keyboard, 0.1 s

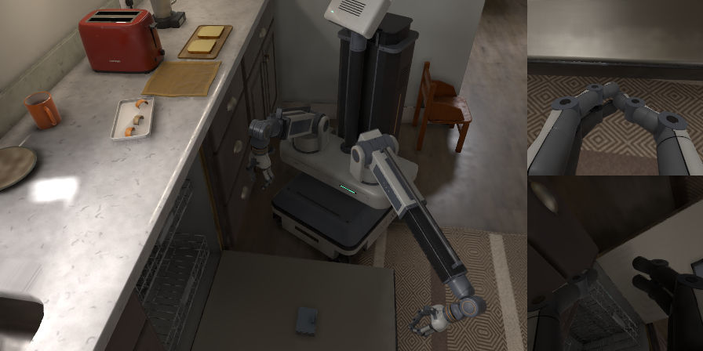R -101 1154 1219, -9 99 -6, 77 3 -63, 39, tips 0 -28 145, 12 27 146, -12 27 146. L 441 1491 761, -63 76 13, 20 0 98, 0, tips 0 6 142, 12 -4 146, -12 -3 146. Camera 1682, -5 68 73, 100 7 0

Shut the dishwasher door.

L> a2 f17 thumb 0 -5 -4 index 0 4 -3 middle 0 4 -4
